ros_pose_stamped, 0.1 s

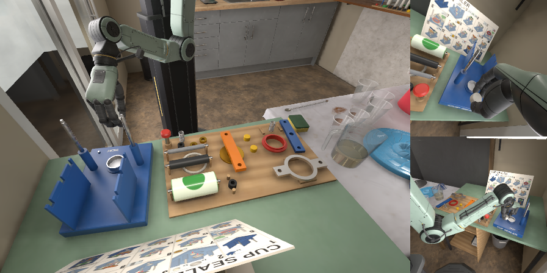R 279 -440 937, 1 1 -100, 70 -72 0, 21, tips 20 35 148, 31 75 150, 8 74 150, -13 51 67. Camera 851 -519 1328, -57 44 -69, 62 79 -1
pose: {position: {x: 0.2787, y: -0.4403, z: 0.9371}, orientation: {x: -0.927, y: -0.376, z: -0.005, w: 0.005}}
gripper: {position: 0.0205}
thumb: {thumb_x: 0.0196, thumb_y: 0.0350, thumb_z: 0.1484}
index: {index_x: 0.0309, index_y: 0.0750, index_z: 0.1501}
middle: {middle_x: 0.0082, middle_y: 0.0743, middle_z: 0.1498}
ring: {ring_x: -0.0135, ring_y: 0.0511, ring_z: 0.0671}

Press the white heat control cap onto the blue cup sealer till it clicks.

pose: {position: {x: 0.2578, y: -0.4843, z: 0.9299}, orientation: {x: -0.952, y: -0.307, z: 0.000, w: 0.001}}
gripper: {position: 0.0061}
thumb: {thumb_x: 0.0216, thumb_y: 0.0527, thumb_z: 0.1434}
index: {index_x: 0.0294, index_y: 0.0651, index_z: 0.1471}
middle: {middle_x: 0.0079, middle_y: 0.0662, middle_z: 0.1466}
